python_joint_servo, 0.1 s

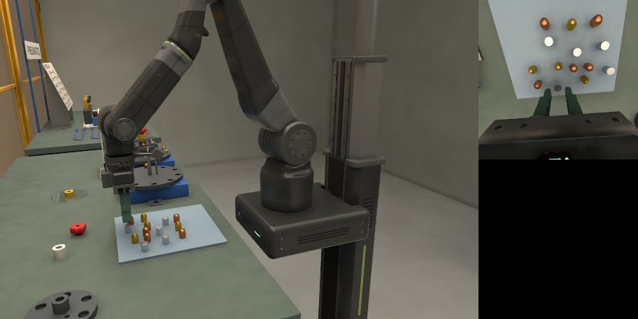R joints -7 36 102 0 42 7, 484 -12 54, 0 0 -100, 0 100 0, 26. Torso joints 480. Base. Camera 503 847 417, -33 -90 -27, -94 34 -2
arm.servo_j([-0.126, 0.628, 1.772, 0.001, 0.741, 0.125])
arm.gripper.move(0.026)
torso.move(0.480)
base.move(0.000, 0.000, 0.000)

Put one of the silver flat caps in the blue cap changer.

arm.servo_j([-0.127, 0.635, 1.774, 0.001, 0.732, 0.126])
